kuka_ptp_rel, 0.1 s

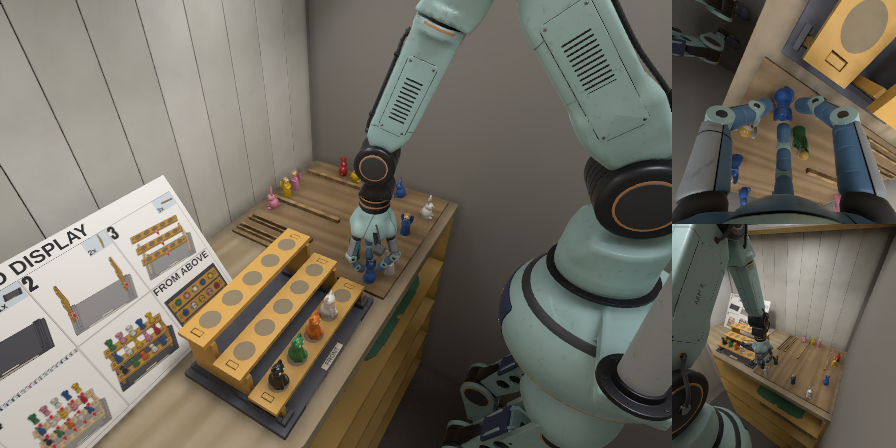R joints -12 28 128 -3 19 12, 364 78 62, 0 0 -100, 100 5 0, 30, tips 0 -23 147, 20 11 147, -20 11 147. Torso joints 309. Base. Camera 118 630 643, 40 -67 -62, -86 -51 0

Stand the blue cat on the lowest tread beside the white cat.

PTP_REL {A1 0.07, A2 0.72, A3 -0.04, A4 -0.11, A5 -0.67, A6 0.05}
GRIP(30.2)
